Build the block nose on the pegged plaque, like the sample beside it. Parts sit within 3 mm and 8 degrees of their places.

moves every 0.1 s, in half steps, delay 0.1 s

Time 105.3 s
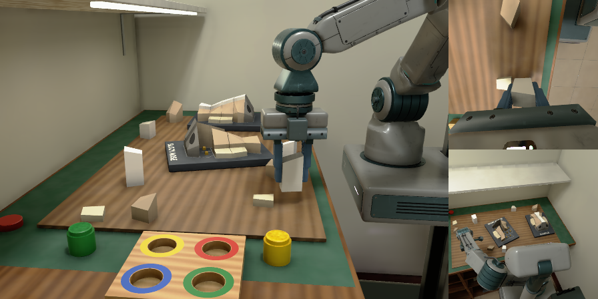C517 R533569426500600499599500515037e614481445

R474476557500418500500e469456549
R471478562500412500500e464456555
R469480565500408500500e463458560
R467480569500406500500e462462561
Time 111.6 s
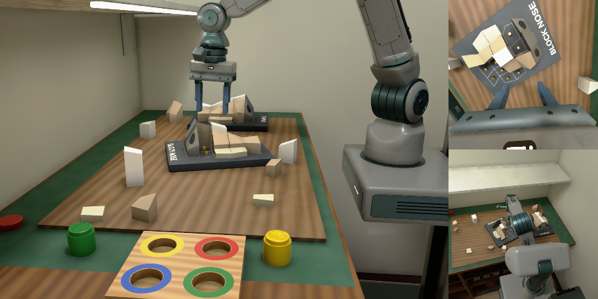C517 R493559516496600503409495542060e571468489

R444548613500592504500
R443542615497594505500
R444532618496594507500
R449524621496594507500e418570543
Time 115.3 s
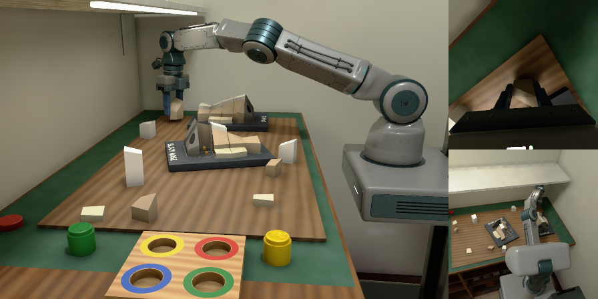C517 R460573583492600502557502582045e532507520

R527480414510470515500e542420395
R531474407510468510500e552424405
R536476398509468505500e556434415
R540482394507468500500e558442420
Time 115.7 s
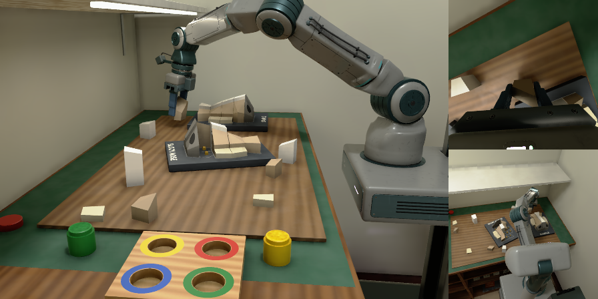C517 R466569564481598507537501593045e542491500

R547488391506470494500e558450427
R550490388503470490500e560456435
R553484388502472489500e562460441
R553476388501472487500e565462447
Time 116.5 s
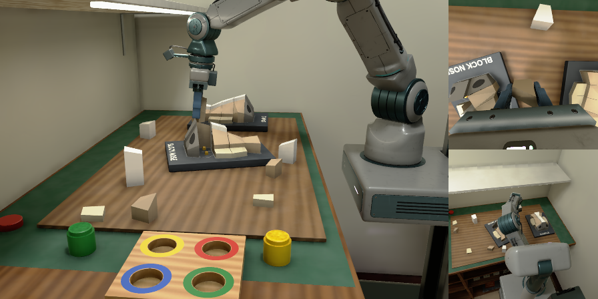C517 R487559517491600504496496600045e569474477

R525454376495484488500e544486472
R516466376494488490500e530498471
R507484384495492493500e515508470
R501496402496494495500e505512471
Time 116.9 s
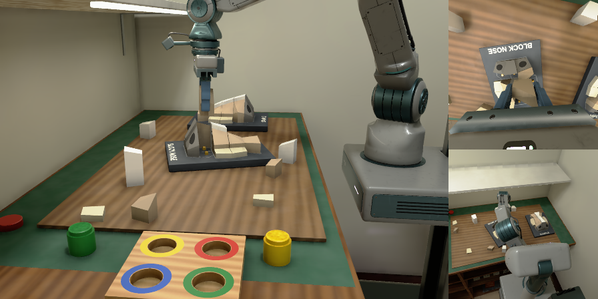C517 R492550491498600501485499599045e577473471

R497500441498498496500
hold
hold
hold
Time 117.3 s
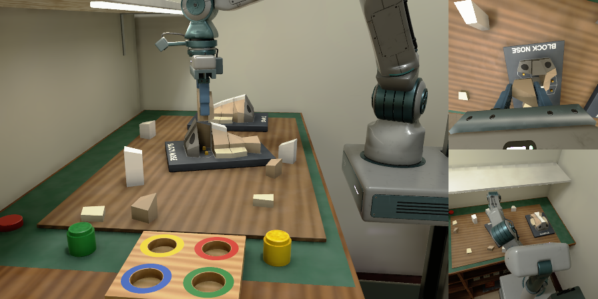C517 R491550481501600499483501599045e576474468

R500500500
hold
R500512500
R501534498
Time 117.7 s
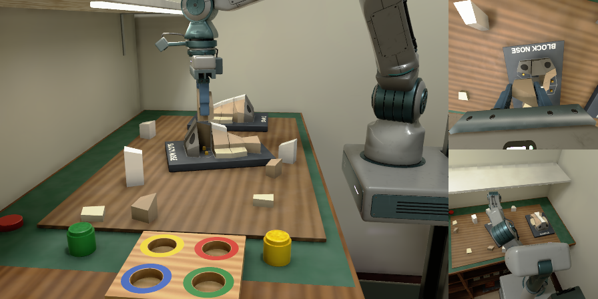C517 R491551481500600499483501599045e576474468

R498540499
R497524501
R496512502
R499514502
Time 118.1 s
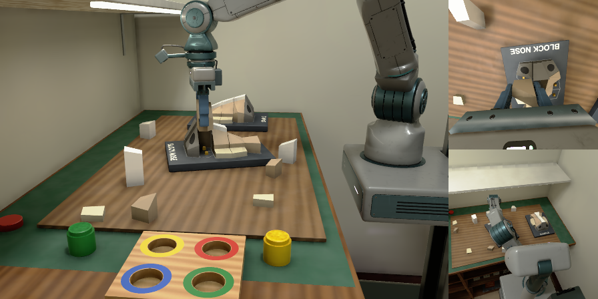C517 R491557481500600499483501599045e574476467

R500514500
hold
hold
hold
R499534502
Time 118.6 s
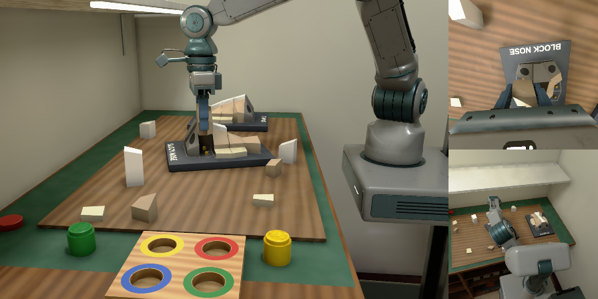C517 R491559481500600499483501599045e574476467

R501564503
R501560503
R502532501e493512489
R503518499
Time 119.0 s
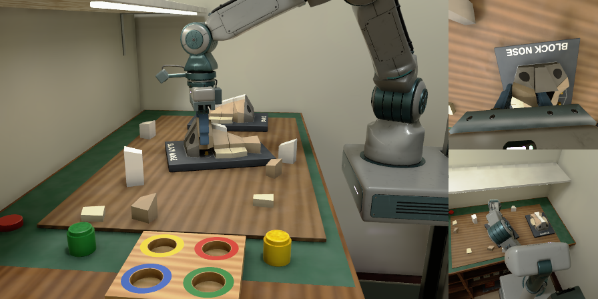C517 R491569481501600499483501599045e571479465

R501516498
R501514498
R500512500
hold
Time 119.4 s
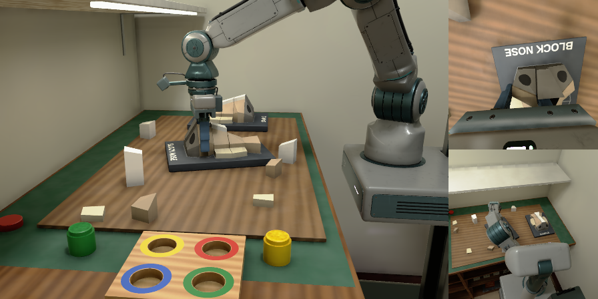C517 R491573481500600500483500599045e570480464

hold
R500504500500498500510
R500504500500498500508
hold
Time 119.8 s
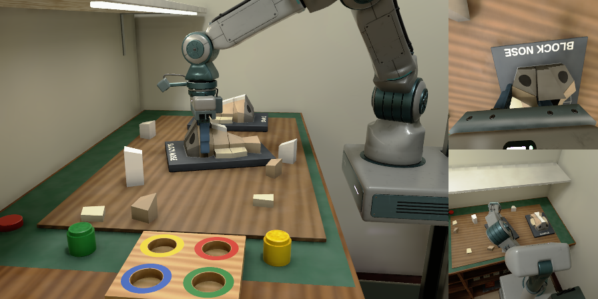C517 R491573481500600499482501598055e570480464

hold
hold
hold
R500478500
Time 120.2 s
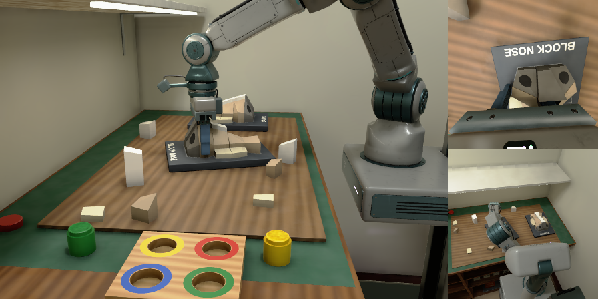C517 R491573481500600500482500598053e570480464

R500454500
R502436501
R503430499500498500500e522480510
R515424490504482498500e531476511
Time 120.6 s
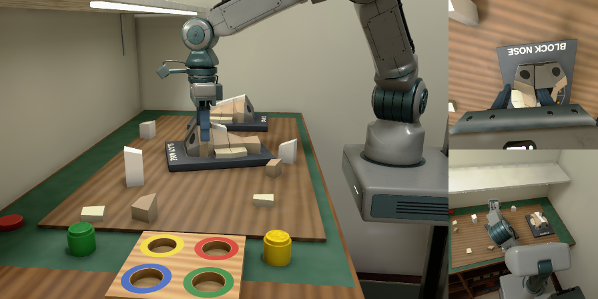C517 R491561481500600499482501598053e574476466

R525426477506462497500e537474512
R514460443505440496500e521488500
R494502411503426495500e493512484
R471538391500414496500e469534473
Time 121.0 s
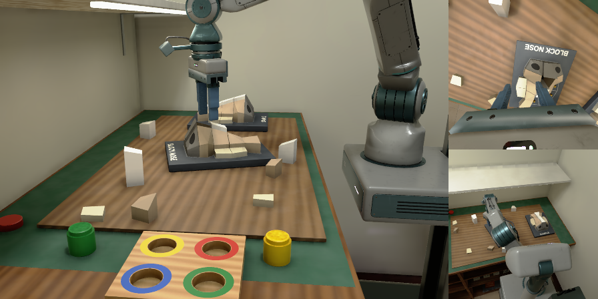C517 R494553470502600503445498584053e578474466

R458552388498408496500e454548471
R445560392495404497500e439558474
R433562397494406499500e427568479
R415556412493414500500e413584487
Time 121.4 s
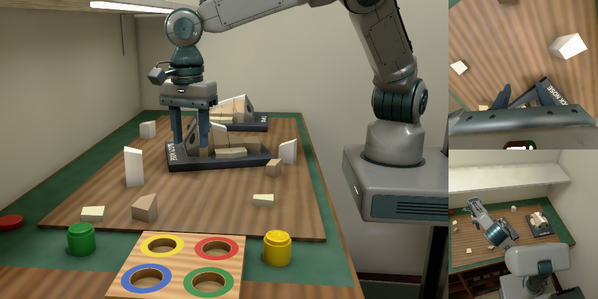C517 R483564447502600503405501530053e566486461

R399548430493422500500e404600498
R393538461494438503500
R400530486495456504500
R437516501496476502500
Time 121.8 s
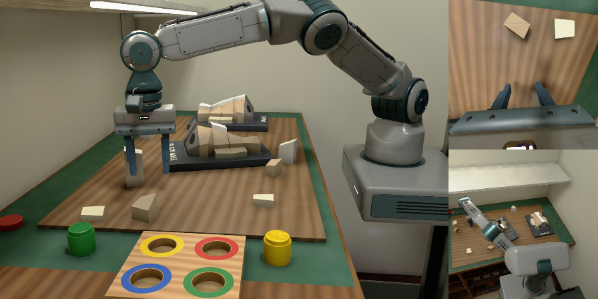C517 R462572437500600501401501484053e546507463

hold
R497498501
hold
hold
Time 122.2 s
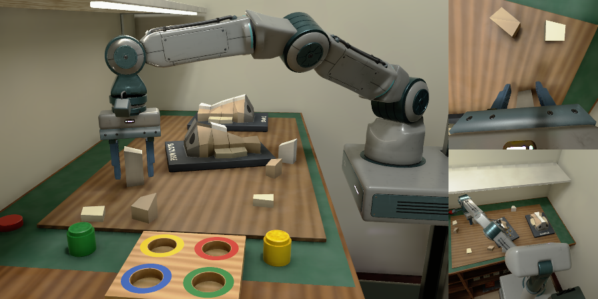C517 R459573437500600500402500480053e543511464

R493514533
R488524560501500503500
R489524559
R495510532
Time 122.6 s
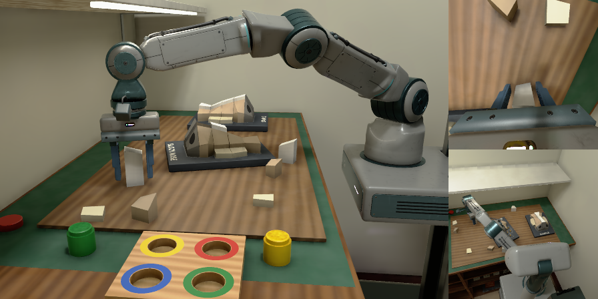C517 R457577446499600500402499480053e543508467

R498506511
R498502503
hold
hold
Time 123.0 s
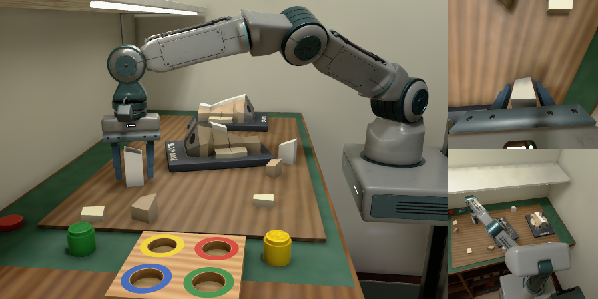C517 R457578447499600500402499480053e542508467

R502498501500500500460
R502498501500500500460
R500500500500500500460
R500500500500500500490
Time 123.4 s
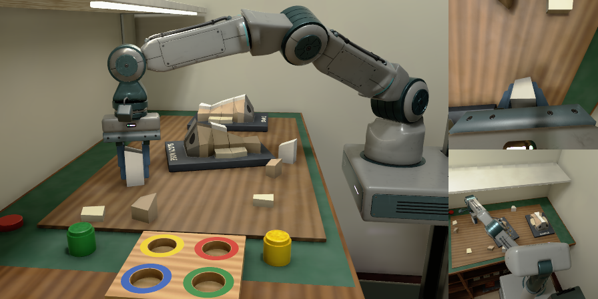C517 R457578447499600500402499480035e543508467

R500498500500500500490
R500490500500500500490
R503480499500496500500
R522478501500480500500
R545482503500460500500
